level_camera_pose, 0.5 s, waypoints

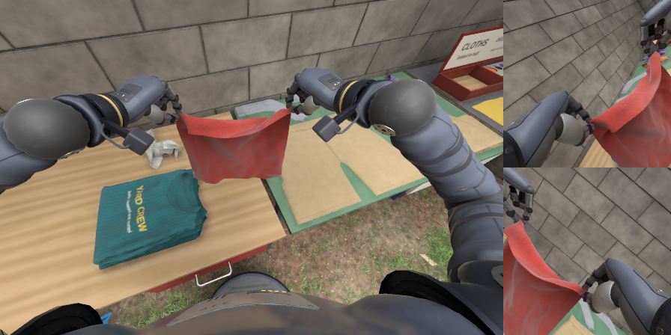R 93 284 370, -25 87 43, -44 -50 75, 0, tips 11 42 122, 17 54 125, 7 45 63, -10 43 56, -22 42 51. L -169 284 346, 17 86 47, -30 50 -81, 0, tips 15 -40 123, 17 -52 124, 7 -45 63, -10 -43 56, -22 -42 51. Base. Head -5 55. Camera 1496, 0 82 57, 100 0 0
R523571342475587543456450575000t500500500i500500500m500500500r500500500l500500500 L458571336517586547470550419000t500500500i500500500m500500500r500500500l500500500 B500500500 E500500

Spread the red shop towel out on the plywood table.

Rt508527487i505472485m500500501l501500500 Lt504471486i505527485 E501500
